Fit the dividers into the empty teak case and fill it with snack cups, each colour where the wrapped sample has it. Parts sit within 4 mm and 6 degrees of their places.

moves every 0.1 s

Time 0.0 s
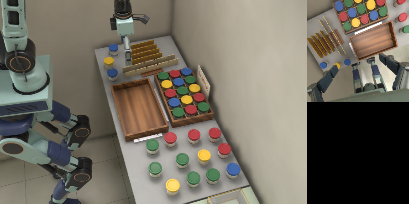C549 R475725508501600500517500401138e393624494

hold
B501499500
B502495500
B505489500
B508484500
B510479500
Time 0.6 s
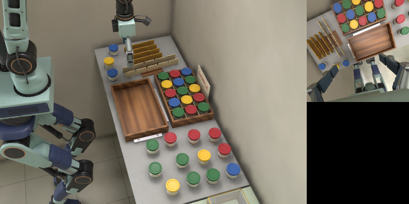C549 R477725506501600500517499401138e396624490

B511475501
B513472501
B515469500
B516466500
B516465501
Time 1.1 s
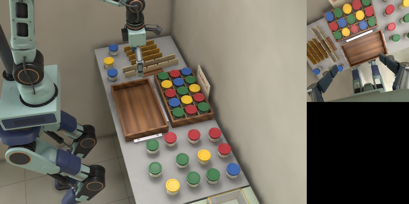C549 R486725492501600500517499401138e406624476

B517464501
B517464500
B516465500
B516467500
B514470501
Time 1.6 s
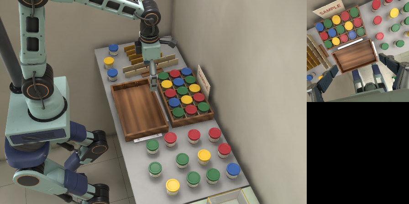C549 R500725472500600500517500401138e419624458

B513472501
B511476500
B510480500
B507485500
B505490500
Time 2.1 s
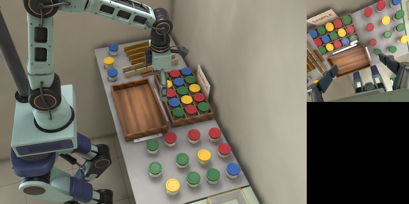C549 R508725462500600500517500402138e427624447

B502495500
hold
hold
hold
hold
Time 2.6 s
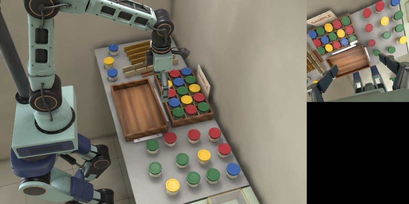C549 R509725461501600500517500402138e427624446

R499505516500499500460
R497511533500498500460
R497515544500497500460
R497516547500496500460
R496516548500496500460
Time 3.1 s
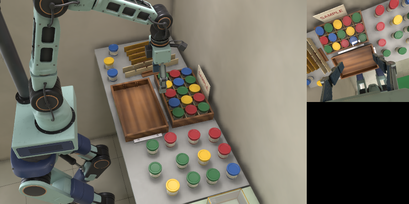C549 R508731478500600499522499402098e432625450

R496517550500497500460
R497516549501497500460
R497517549501496500460
R497516549501496499464
R496516550501496499500
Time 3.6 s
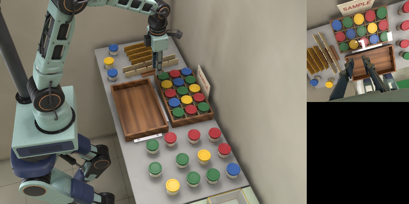C549 R506740505500600499528499404025e442630461

R496516549501497500500
R496517549501497500500
R497517549501496500500
R497518549501496500500
R497524544501497500500
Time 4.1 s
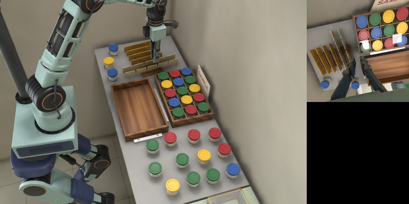C549 R505749530500600500534500406018e451640476

R497530536501498499500
R498532524
R500529511501499499500
R500517503
R500505500
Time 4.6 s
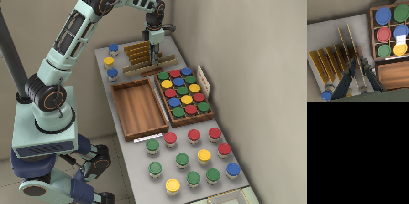C549 R504765544501600500537500407018e456649486

hold
R500500499500500500500
R500502500
R501510501
R502519501
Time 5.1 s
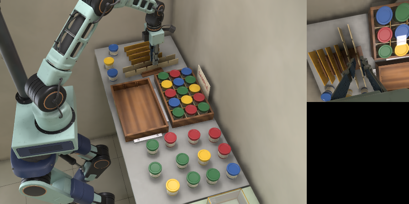C549 R504766544501600500537500407018e457649486

R501521500
R500517500
R500509500
R500503500
R500500500
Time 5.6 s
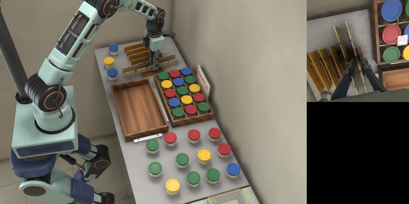C549 R504774544501600500537500407018e459653488

hold
R500500500500500500482
hold
hold
hold
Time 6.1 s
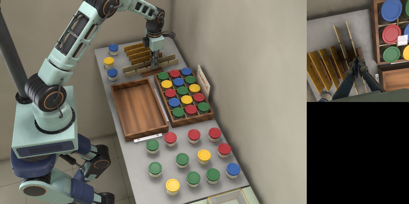C549 R504774544501600500537500407002e459653488

hold
hold
R500497500
R500482500
R500466499500501500500
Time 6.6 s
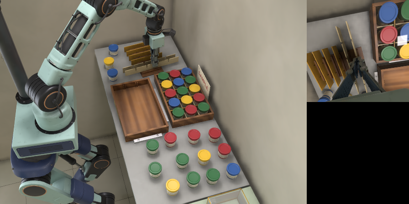C549 R504768545501600500537500407002e458651487

R499464492500506500500
R498472484500512501500
R496485473500520501500
R494495464500526501500
R493499459500530501500
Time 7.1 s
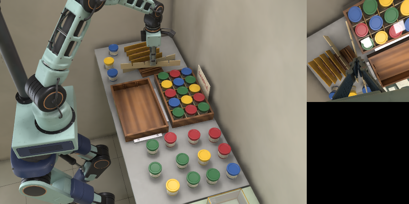C549 R502758531500600501503501400002e451641479

R493500458500531502500
R493500458500531502500
R494500458500531501500
R494500458499531501500
R493500458499531501500
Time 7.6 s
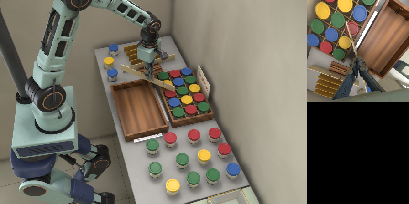C549 R498758508499600503446502416002e443633469

R493500458500531501500
R493500457500531501500
R494500458500531501500
R494502460500530501500
R494507467500525501500
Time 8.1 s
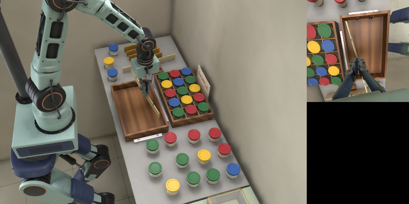C549 R494759485500600505408502460002e436628460

R496510476499518501500
R498507487499510501500
R500502496
hold
hold
R500503501
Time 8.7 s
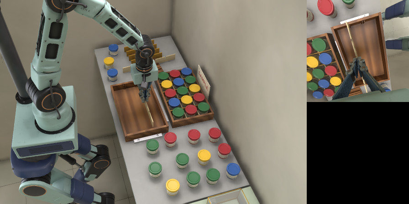C549 R493761480499600504404500472002e436628459

R500505501500499500500
R500507501
R500507500
R501505499
R501504499499500499500
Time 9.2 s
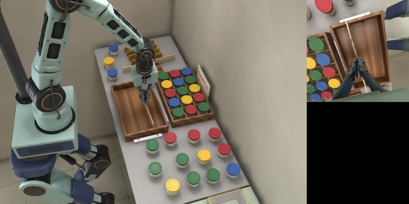C549 R493765480499600504404500472002e439629460

R500504499498500499500
R500505500498500499500
R500508501498500500500
R500511501498500500500
R500513501
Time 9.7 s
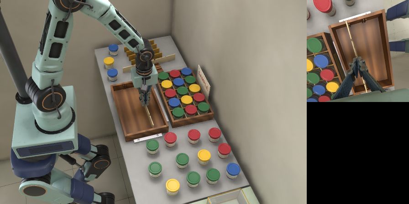C549 R493769480500600500404500472002e441630463

R500513501
R500511500
R500508500
hold
hold
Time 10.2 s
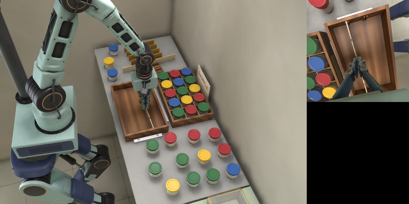C549 R493773480501600500404500472002e444632465

R500502500500500500512
hold
hold
hold
R500496500
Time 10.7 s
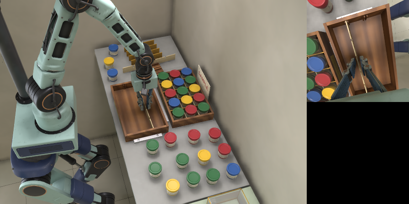C549 R493774480500600500404500472018e444632466

R500482501500499500500
R500468504500497500500
R501466515500490500500
R503473526500483500500
R504485538500476500500
